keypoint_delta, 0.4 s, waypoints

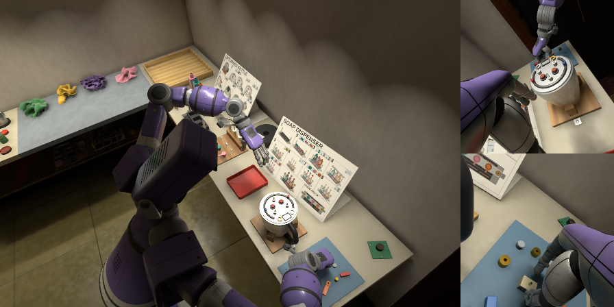R 215 1116 408, 0 100 0, 87 0 49, 14, tips 15 26 124, 15 68 125, 7 44 74, -10 40 66. L -3 887 783, 0 100 0, -63 0 78, 96, tips 15 12 123, 21 -106 124, 4 -106 125, -13 -107 122. Base. Camera 1151, -8 74 67, 99 11 0

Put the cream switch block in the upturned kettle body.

R502515501497501498505501502t500499500i500500500m500499500r500500500 L500500500t500500500i500500500m500500500r500500500 B500500500
